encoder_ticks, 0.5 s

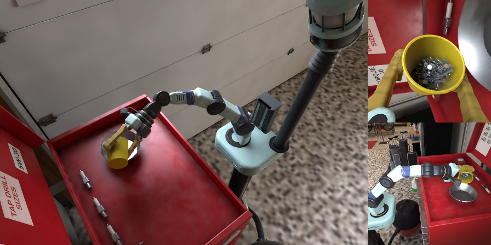R joints 21 33 45 46 46 -123, 579 -75 1493, 92 20 -34, -38 21 -90, 69. Torso joints 973. Camera 657 401 2181, -36 -51 -78, -81 59 0
2288,2423,2563,2577,2570,654,69,973

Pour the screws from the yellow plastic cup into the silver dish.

2311,2429,2576,2640,2570,738,60,973
